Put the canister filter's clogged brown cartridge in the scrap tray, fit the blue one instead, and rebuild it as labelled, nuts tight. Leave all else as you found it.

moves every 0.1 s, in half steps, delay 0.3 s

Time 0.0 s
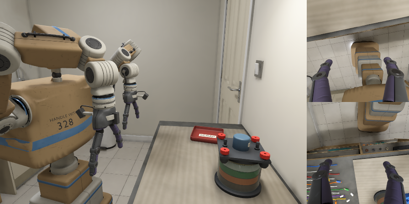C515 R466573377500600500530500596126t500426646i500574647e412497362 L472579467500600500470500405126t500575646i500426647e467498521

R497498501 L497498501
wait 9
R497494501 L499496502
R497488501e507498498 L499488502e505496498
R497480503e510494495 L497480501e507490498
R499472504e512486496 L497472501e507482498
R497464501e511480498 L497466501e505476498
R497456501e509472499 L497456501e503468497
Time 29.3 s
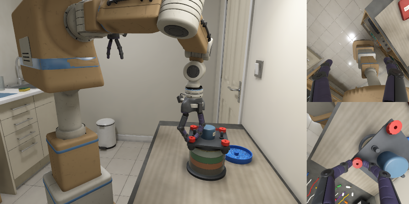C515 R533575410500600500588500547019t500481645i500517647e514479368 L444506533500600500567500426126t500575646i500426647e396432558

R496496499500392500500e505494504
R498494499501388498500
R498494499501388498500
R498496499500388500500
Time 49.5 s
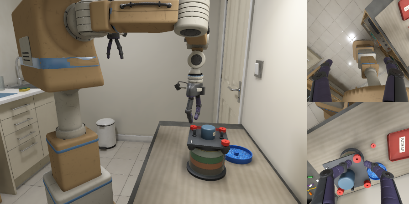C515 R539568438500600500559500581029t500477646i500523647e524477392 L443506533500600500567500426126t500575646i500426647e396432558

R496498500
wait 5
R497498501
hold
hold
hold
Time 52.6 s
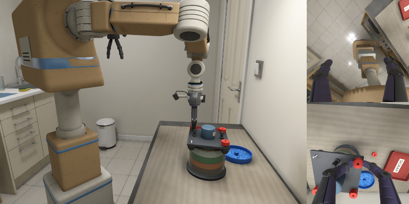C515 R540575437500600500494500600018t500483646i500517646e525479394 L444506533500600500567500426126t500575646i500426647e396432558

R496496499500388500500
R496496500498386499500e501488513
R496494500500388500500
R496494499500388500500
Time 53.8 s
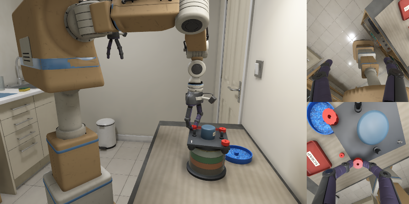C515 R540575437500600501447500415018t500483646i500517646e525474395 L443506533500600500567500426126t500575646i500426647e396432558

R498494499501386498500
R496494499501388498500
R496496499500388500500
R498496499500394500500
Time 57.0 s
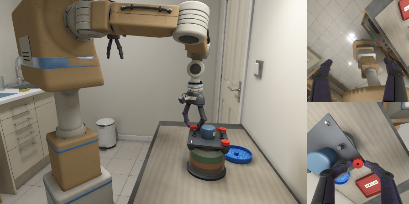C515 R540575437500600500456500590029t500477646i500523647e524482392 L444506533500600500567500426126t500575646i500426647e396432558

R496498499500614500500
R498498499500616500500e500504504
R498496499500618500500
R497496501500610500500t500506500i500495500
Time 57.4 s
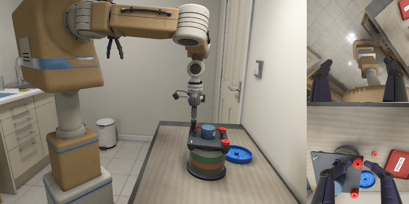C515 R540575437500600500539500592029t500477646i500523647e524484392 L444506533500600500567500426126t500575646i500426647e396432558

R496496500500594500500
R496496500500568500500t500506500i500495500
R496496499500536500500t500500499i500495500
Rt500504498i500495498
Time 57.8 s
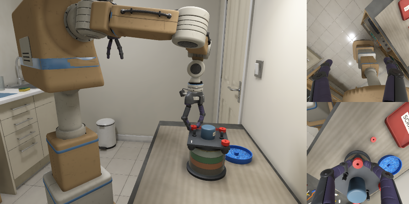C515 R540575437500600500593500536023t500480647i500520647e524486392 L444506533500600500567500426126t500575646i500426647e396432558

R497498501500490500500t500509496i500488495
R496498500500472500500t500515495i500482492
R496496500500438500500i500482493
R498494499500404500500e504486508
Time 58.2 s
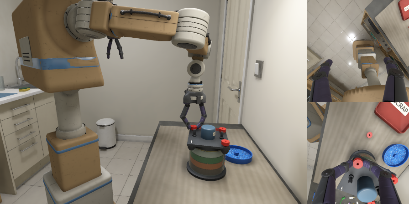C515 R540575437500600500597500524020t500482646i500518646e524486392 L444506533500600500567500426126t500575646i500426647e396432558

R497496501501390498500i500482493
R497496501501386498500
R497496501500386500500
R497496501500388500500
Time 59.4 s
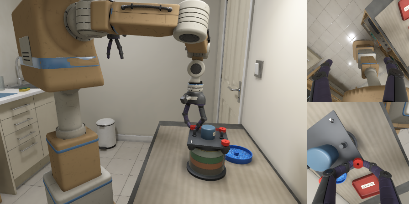C515 R540575437500600500418500557018t500483646i500518646e524481393 L444506533500600500567500426126t500575646i500426647e396432558

R496496500500388500500
R496494500500386500500
R496494500501386498500
R496496500501388498500
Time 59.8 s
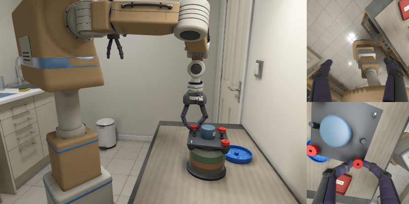C515 R540575437500600500403500477018t500483646i500518646e525479393 L444506533500600500567500426126t500575646i500426647e396432558

R496496499500388500500e503488510
R496494499500388500500
R496494499500386500500
R496496499500386500500
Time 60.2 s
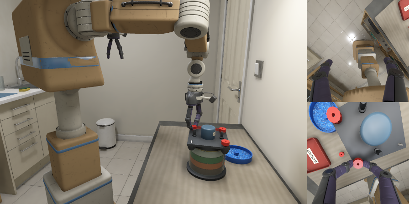C515 R540575437500600500452500412018t500483646i500518646e525477394 L444506533500600500567500426126t500575646i500426647e396432558

R496494499500386500500
R496494499501394498500e500488511
R496496499501434498500
R496496499500476500500
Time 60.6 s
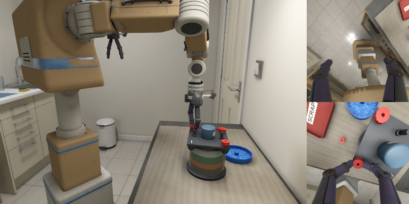C515 R540575438499600500534500406018t500483646i500518646e525475395 L444506533500600500567500426126t500575646i500426647e396432558

hold
hold
Rt500510496i500486495
R496494499500504500500t500503499i500495499
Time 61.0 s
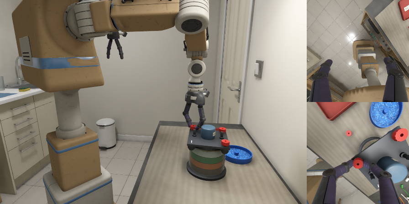C515 R540575438499600500560501420018t500483646i500518646e525474395 L444506533500600500567500426126t500575646i500426647e396432558

R496494499500514500500t500499500i500501500
R496496499500528500500t500497500i500503500
R496496499500560500500t500496500i500505500
R497496501498590499500i500504500
R497498501498604499500i500502500
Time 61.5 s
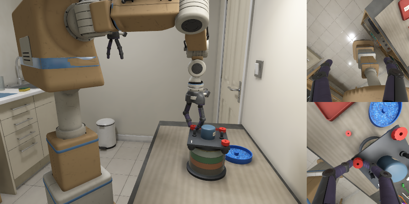C515 R540575437499600500554501416021t500481646i500519647e525474395 L444506533500600500567500426126t500575646i500426647e396432558

R497498501500604500500t500499500e500508500
R498498499500608500500
R496496500500608500500
R496496500500606500500
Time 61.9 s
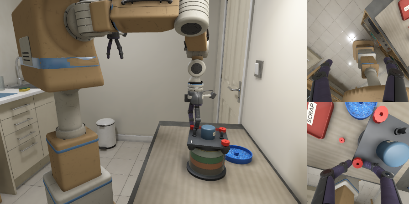C515 R540575437499600500492500400029t500477646i500523647e525476394 L444506533500600500567500426126t500575646i500426647e396432558

R496496500500606500500
R497498501500606500500e500502504
R497498501498606499500
R497496501498606499500
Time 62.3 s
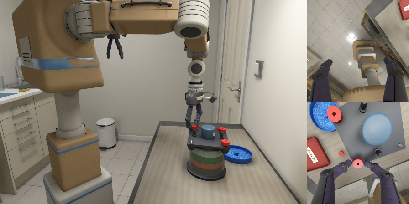C515 R540575437500600501423500436029t500477646i500522647e524479393 L444506533500600500567500426126t500575646i500426647e396432558

R496496500500608500500
R496496499500608500500
R496496499500608500500
R497496501500606500500
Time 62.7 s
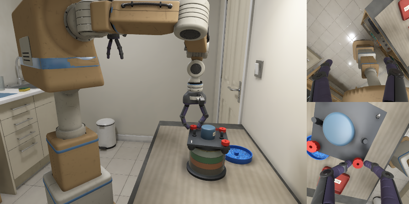C515 R540575438501600500400501510029t500477646i500522647e524480393 L444506533500600500567500426126t500575646i500426647e396432558

R497496501500606500500
R496498500500604500500e500504504
R496498500500608500500
R496496500500608500500
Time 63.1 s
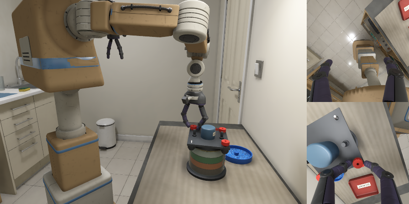C515 R540575437500600500438501578029t500477646i500522647e524482392 L444506533500600500567500426126t500575646i500426647e396432558

R496496499500608500500
R498496499500608500500
R497498501500606500500t500506500i500495500
R497496501500588500500e500504504
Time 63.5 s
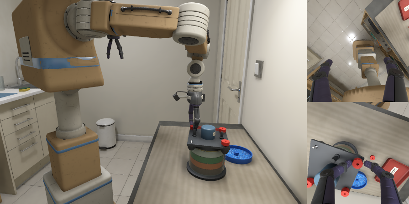C515 R540575437500600499511501599029t500477646i500522647e524484392 L444506533500600500567500426126t500575646i500426647e396432558

R496496500500566500500t500506500i500495500
R497496501500536500500t500502499i500499500
Rt500506497i500492497
R497496501501490498500t500511495i500485494
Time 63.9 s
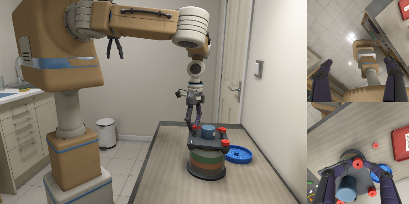C515 R540575437500600499573501568022t500481647i500519647e524485392 L444506533500600500567500426126t500575646i500426647e396432558

R496496500501472498500t500515494i500481492
R496496500500438500500
R497494501500406500500
R497494501500390500500t500513495e502486505
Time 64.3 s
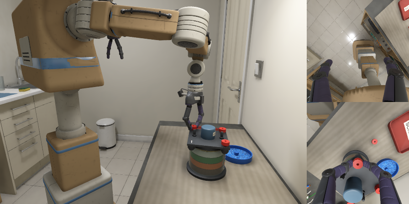C515 R540575437500600499576500565019t500482646i500518646e524485392 L444506533500600500567500426126t500575646i500426647e396432558

R497494501500388500500
R497494501500388500500
R497494501500388500500
R496494500501388498500
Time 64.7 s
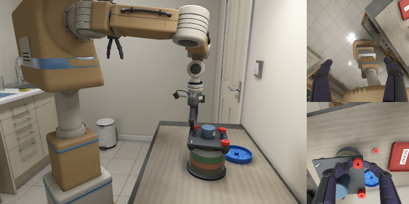C515 R540575437500600499518501598018t500483646i500518646e524483393 L444506533500600500567500426126t500575646i500426647e396432558

R496494500501386498500e502488505
R497494501500386500500
R497494501500388500500
R496494500500388500500
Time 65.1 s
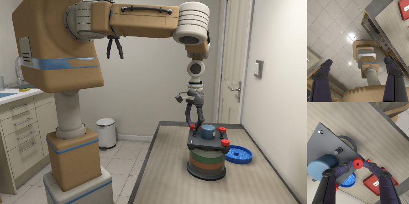C515 R540575437501600500439501579018t500483646i500517646e524481392 L444506533500600500567500426126t500575646i500426647e396432558

R496494500500388500500
R496494500500386500500e503488510
R496494500501386498500
R496494499501390498500
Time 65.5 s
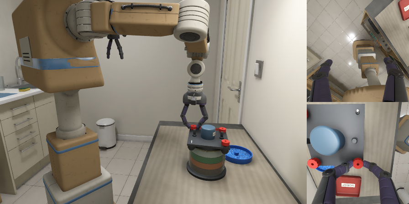C515 R540575437500600500400500508018t500483646i500517646e524480393 L444506533500600500567500426126t500575646i500426647e395432558

R496494499500390500500
R496494499500386500500
R496494499500388500500e503486510
R496494499500388500500
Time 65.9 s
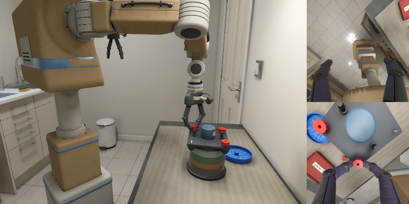C515 R540575437500600500427500431018t500483646i500517646e525478394 L444506533500600500567500426126t500575646i500426647e396432558

R496494499500386500500
R496494499501388498500
R496494499501396498500
R496494499500434500500
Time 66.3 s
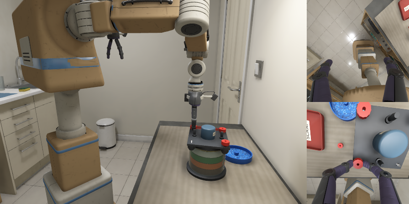C515 R540575437500600500502500400018t500483646i500517646e525475395 L444506533500600500567500426126t500575646i500426647e396432558

R498494499500476500500
hold
hold
R496494499500502500500t500510496i500486495
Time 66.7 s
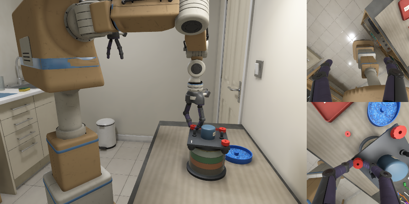C515 R540575437500600500559500419018t500483646i500517646e525474395 L444506533500600500567500426126t500575646i500426647e396432558

R496494499500504500500t500503499i500495499
R498494499500514500500t500499500i500501500
R496494499500528500500t500497500i500503500
R496496500500560500500t500497500i500504500e500500504
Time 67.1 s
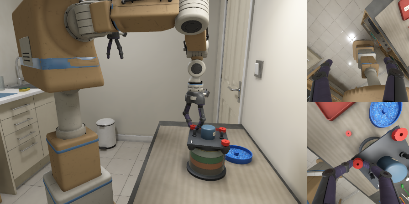C515 R540575437500600500559501419019t500482646i500517646e525475395 L444506533500600500567500426126t500575646i500426647e396432558

R496498500500590500500
R497498501500602500500t500498500
R498498499500604500500
R496496499500608500500i500501500
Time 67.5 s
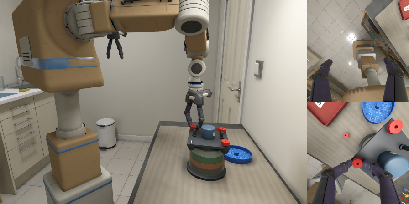C515 R540575437500600501529501404026t500479646i500521646e525475394 L443506533500600500567500426126t500575646i500426647e396432558

R496496500500608500500
R496498500499606502500
R496498500499606502500e502504507
R497496501500608500500
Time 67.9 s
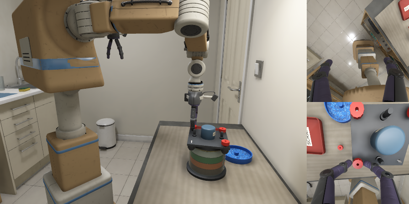C515 R540575437500600501452501412029t500477646i500522647e525478393 L444506533500600500567500426126t500575646i500426647e396432558

R497496501498608499500
R496498499500606500500
R496496500500606500500
R496496500500606500500
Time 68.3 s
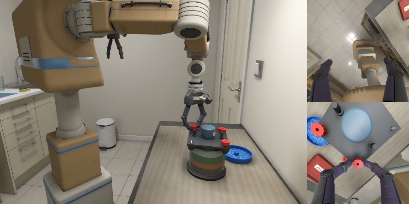C515 R540575437500600501404500472029t500477646i500522647e525479393 L444506533500600500567500426126t500575646i500426647e396432558

R497496501500608500500
R498496499500608500500e500506504
R496496499499608502500
R496496500500606500500
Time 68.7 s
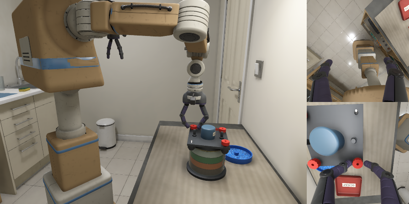C515 R540575437500600500413500549029t500477646i500522647e524482392 L444506533500600500567500426126t500575646i500426647e396432558

R496498500500606500500
R496498499500606500500e500506504
R498496499500608500500
R497496501500606500500
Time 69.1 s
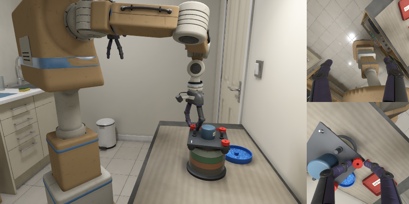C515 R540575437500600500474500597029t500477646i500522647e524483392 L444506533500600500567500426126t500575646i500426647e396432558

R496498500500602500500t500506500i500495500
R496496500500586500500
R498496499500568500500t500506500i500495500
R498496499500538500500t500502500i500499500e502496505
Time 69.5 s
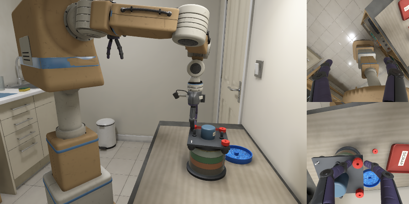C515 R540575437500600500550500586029t500477646i500522647e524485392 L444506533500600500567500426126t500575646i500426647e396432558

Rt500506497i500493497
R497496501500490500500t500511495i500485494
R496496500500472500500t500514494i500481492
R496496500500440500500
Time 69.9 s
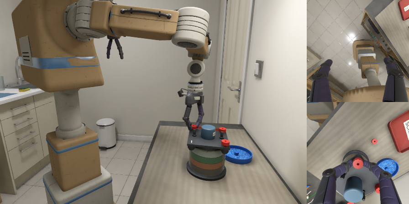C515 R540575437500600499580500559022t500481647i500519647e524485392 L443506533500600500567500426126t500575646i500426647e396432558

R497496501501408498500
R497494501501394498500
R496494500500392500500
R496496500500392500500
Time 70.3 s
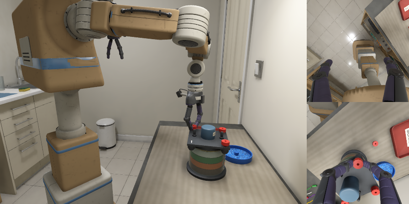C515 R540575437500600499557501582019t500483646i500518646e524484392 L444506533500600500567500426126t500575646i500426647e396432558

R496496500500390500500e504486508
R496494500500390500500
R496494500500392500500
R496494500500394500500
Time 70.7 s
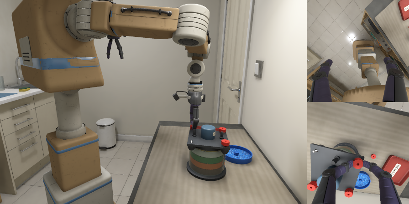C515 R540575437500600500481500598018t500482646i500517646e524482392 L444506533500600500567500426126t500575646i500426647e396432558

R496494500501392498500
R496496500501392498500
R496494499500390500500
R496494499500392500500e502486507
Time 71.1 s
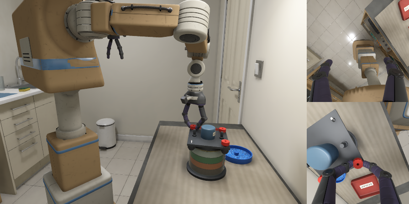C515 R540575437500600500417500555019t500482646i500517646e524481392 L444506533500600500567500426126t500575646i500426647e395432558

R496496499500390500500
R496494499501392498500
R496494499501392498500
R496494499500390500500
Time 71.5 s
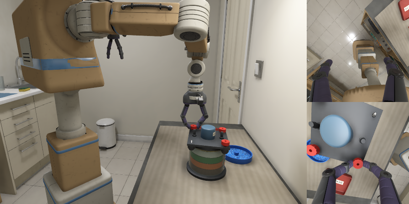C515 R540575437500600500403500478019t500482646i500517646e525479393 L444506533500600500567500426126t500575646i500426647e396432558

R498494499500392500500
R498494499501392498500e503484510
R496494499501390498500
R498494499501392498500
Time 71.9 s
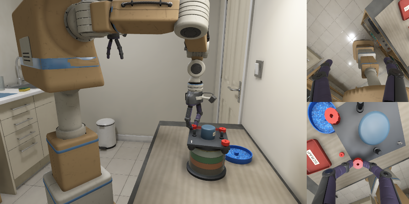C515 R540575437499600500448500414019t500482646i500517646e525477394 L444506533500600500567500426126t500575646i500426647e396432558

R498494499500392500500
R498492499500392500500
R498490499501398498500
R496492499501436498500
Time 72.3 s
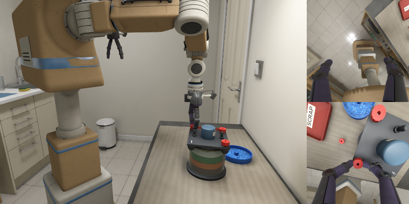C515 R540575437500600500526501403018t500482646i500517646e525475395 L443506533500600500567500426126t500575646i500426647e396432558

R496496500500478500500
hold
hold
R496472499500514500500
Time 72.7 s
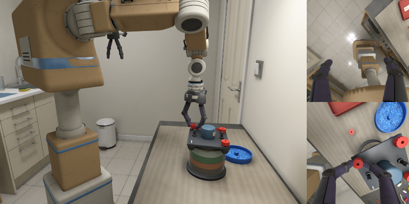C515 R540574437500600500575501434018t500483646i500517646e525473395 L444506533500600500567500426126t500575646i500426647e396432558

R496448494500530500500i500484494
R494440481498550499500
R492444463498566499500t500512496e489480462
R489466438500578500500t500511496e481492442
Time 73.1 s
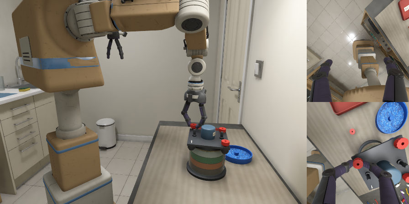C515 R540571437500600501571501429018t500483646i500517646e524471393 L444506533500600500567500426126t500575646i500426647e396432558

R487490420499586502500i500485495
R485508407499594502500
R484518400500604500500t500510496i500486495
R484524400498604499500i500487495
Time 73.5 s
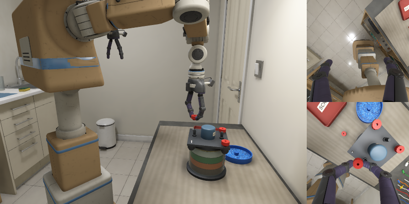C515 R538562427500600501527501404019t500483646i500518646e520470380 L443506533500600500567500426126t500575646i500426647e396432558

R486528405498600499500t500509497i500488496
R486538416500596500500t500508497
R487548427500592500500
R489560438499592502500
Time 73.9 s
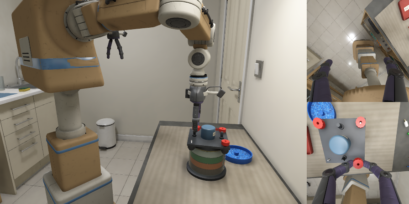C515 R536567406500600501453501412019t500483646i500518646e510477362 L443506533500600500567500426126t500575646i500426647e396432558

R490572452500592500500i500489496
R494582466498594499500
R494588476498594499500
R495582490500588500500i500488496e530520539
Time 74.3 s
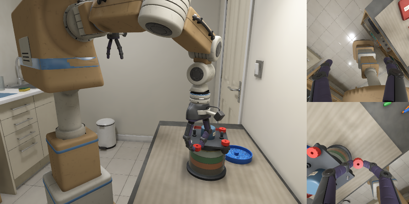C515 R534579391499600501407500462019t500483646i500518646e504480356 L443506533500600500567500426126t500575646i500426647e396432558

R496574499501580498500e526536539
R496562500501564498500
R494552500500550500500
R496536500501528498500
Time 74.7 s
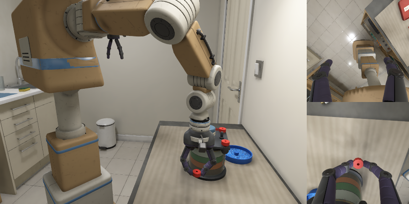C515 R533598386500600500404500529019t500483646i500518646e511484364 L444506533500600500567500426126t500575646i500426647e396432558

R496522500
R496510500
hold
hold
